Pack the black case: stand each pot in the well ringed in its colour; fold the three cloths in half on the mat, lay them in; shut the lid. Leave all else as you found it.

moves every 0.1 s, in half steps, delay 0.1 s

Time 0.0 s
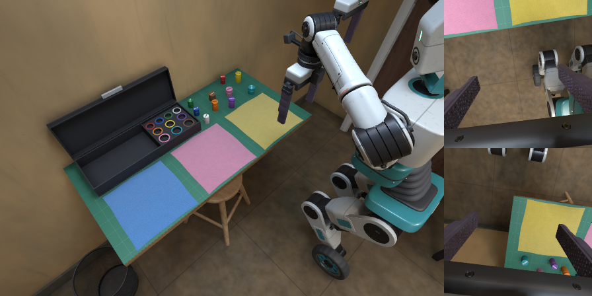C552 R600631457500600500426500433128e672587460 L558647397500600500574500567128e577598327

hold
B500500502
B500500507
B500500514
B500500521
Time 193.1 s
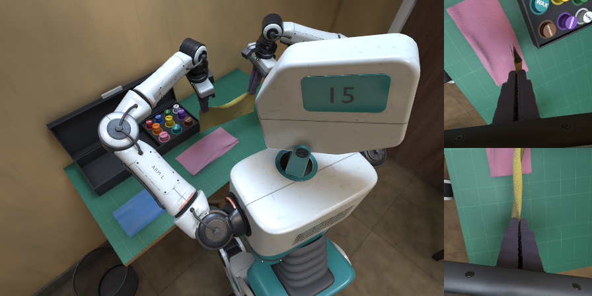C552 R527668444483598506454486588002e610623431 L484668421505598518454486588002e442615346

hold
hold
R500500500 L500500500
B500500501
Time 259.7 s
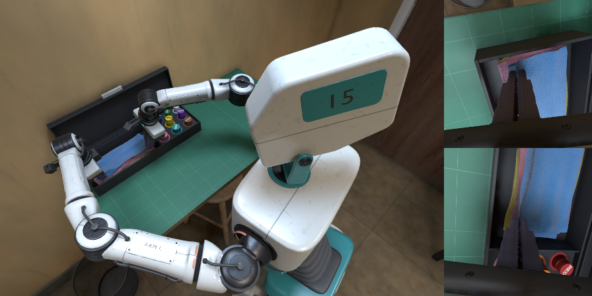C552 R427707409476597508435478572002e516644419 L388708377494597524434478572002e433645297

R506500498
hold
L502500499
R500500500
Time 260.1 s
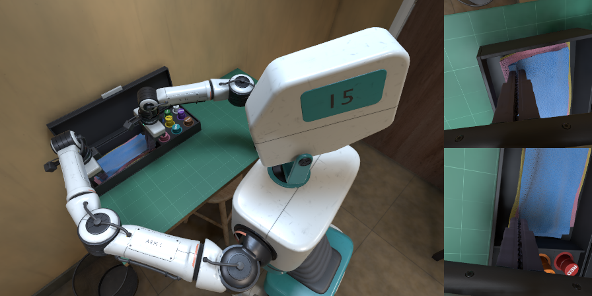C552 R428707408480598505434483573002e516644418 L390708377497598521434482573002e434645300

hold
R500500500500500500514 L499500498500500500513
hold
hold
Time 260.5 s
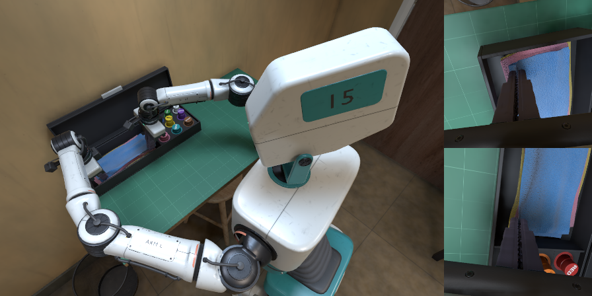C552 R428707408480598505434483573002e516644418 L390708376497598521434482573002e434645300

hold
hold
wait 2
R500496500 L500494500
R500488500 L500488500
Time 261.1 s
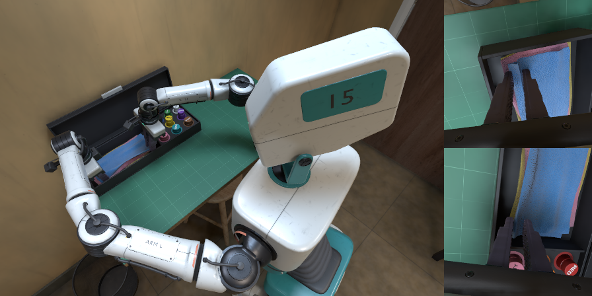C552 R428707408480598505434483573016e516644418 L390708376497598521434482573015e434645299

R500478500 L500478500
R501470497 L502470499
R503460497 L502456499
R503450497 L503446497
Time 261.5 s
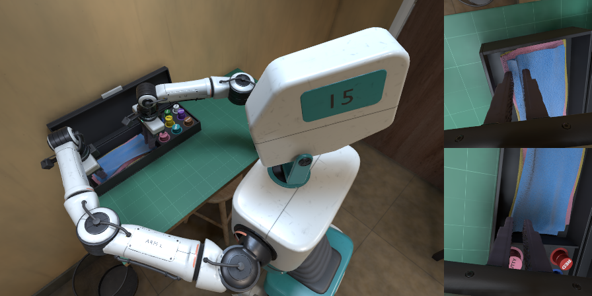C552 R428702408479598505434483573016e516642418 L390704376497598521434482573015e434643300

R504446494 L504444494
R506450494 L506448492
R504470494 L504466494
R501490497
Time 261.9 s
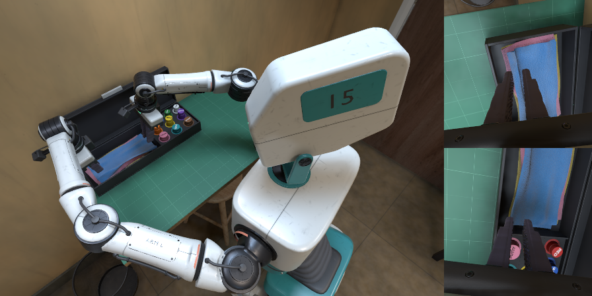C552 R430690407479598505434482573016e517636416 L391691375497598521434482573015e435638299

R500500500
hold
L501500502500498500500
R509494501 L503496501506488498500
R520486502 L503490503511478496500
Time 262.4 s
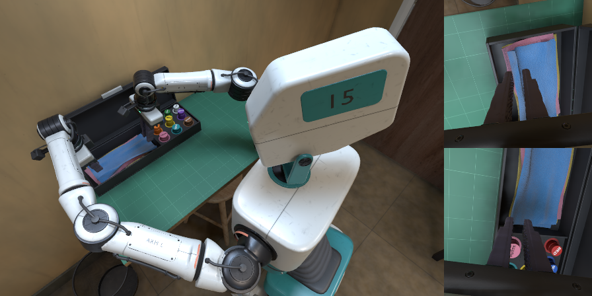C552 R430690407480598505434483573016e517636416 L391691375497598521434482573015e435637299

R533478504 L504480505513474495500
R542472505 L507476508513474495509e499484473
R553468507 L510470509513474495500e500484470
R563468506498500501505 L510464509513472495519
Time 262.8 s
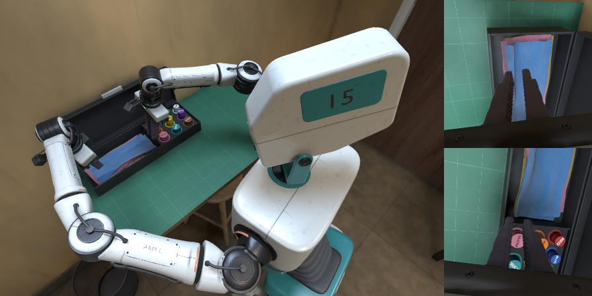C552 R436686408479598505434482573016e522633422 L392687376495596529421479558015e434635293

R570470508 L510458516513472495500
R573476509499500498518 L513454519513474495511
R575480508e558480539 L515448525515474495500
R577484510499500498532 L516446528515472495511
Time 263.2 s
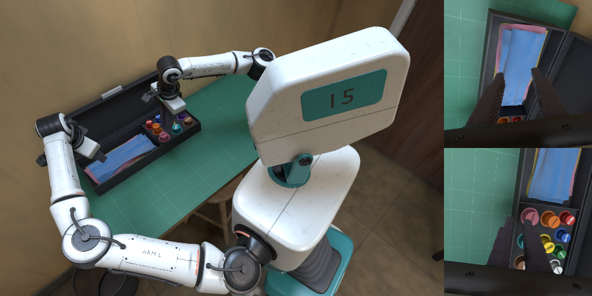C552 R451679409478598505434482573016e534628433 L395678379491592537410477538045e435632289

R578490511 L519444536514472497500
R577494510499500498513 L520446540514474497511
R577496510 L521448542513474495500
R577498510499500498513 L521450543513474495511
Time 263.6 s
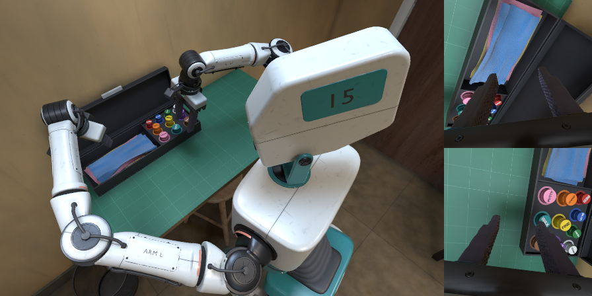C552 R466677411478597505434482573058e548626442 L398668386486589544405476518066e436627290

R578500511 L521452550513472495500
R578500511499500498513 L519456550513472495510
R577498510 L519458550514474497500
R575498510499500498514 L519460555514474497511
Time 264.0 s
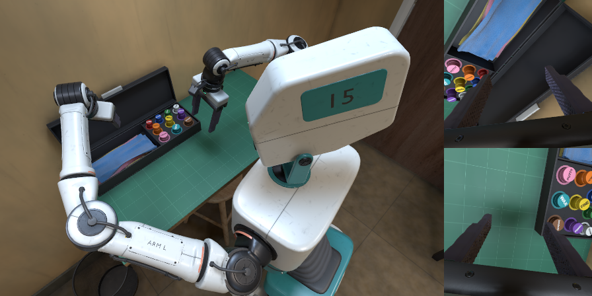C552 R482676413478597505434482573084e562628448 L403657396480585549402479496087e439622296

R571498510 L516464558513472495500
R564500508499500498513 L511472562513472495506
R553500507 L507482563516474497500
R542500505499500498513 L502490563514474497500
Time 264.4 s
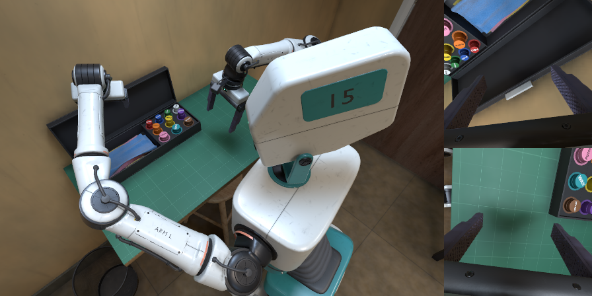C552 R498676416478597505434482573112e576630452 L406649408472581552405484474105e444618305

R528498503 L497498558514472497500e529492547
R518500502e516498499 L494502551514472497500
R509500501 L491504541514474497500
L491510537514474497500
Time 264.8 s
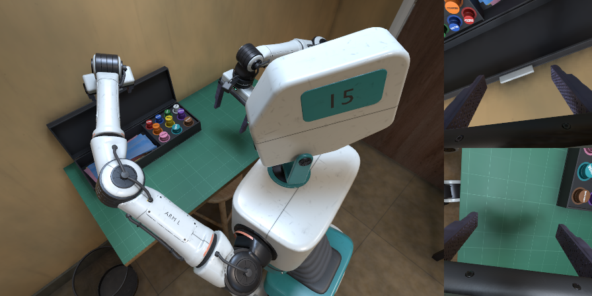C552 R507676417479598505434482573128e582631452 L406647422462576553413491451105e450617316

L493510530514474497500
L493508522514476497500
L494506515508484497500
L497506510502494499500
